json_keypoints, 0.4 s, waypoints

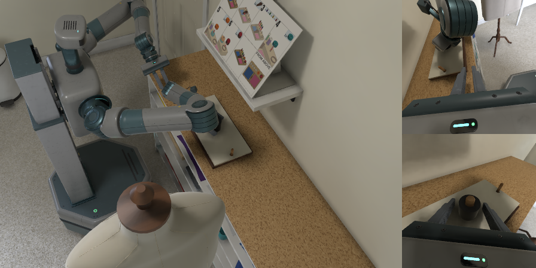R 549 -348 49, 58 -61 -53, -73 -69 -1, 85. L 416 -107 89, 11 -77 -63, -98 2 -21, 18. Base. Camera -31 -1242 1357, 30 53 -79, 89 -45 3
{"right": {"points": [478.4, -274.4, 113.5, 586.7, -311.6, 49.8, 510.3, -383.9, 49.0]}, "left": {"points": [402.6, -14.8, 164.4, 397.7, -106.4, 84.8, 434.8, -107.3, 92.6]}, "base": [0.0, 0.0, 0.000]}

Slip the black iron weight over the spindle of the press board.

{"right": {"points": [463.5, -273.7, 168.5, 570.5, -309.0, 101.5, 494.7, -382.0, 101.6]}, "left": {"points": [403.2, 2.5, 186.4, 374.9, -88.5, 101.8, 458.7, -90.6, 119.3]}, "base": [0.1, 0.0, 0.000]}
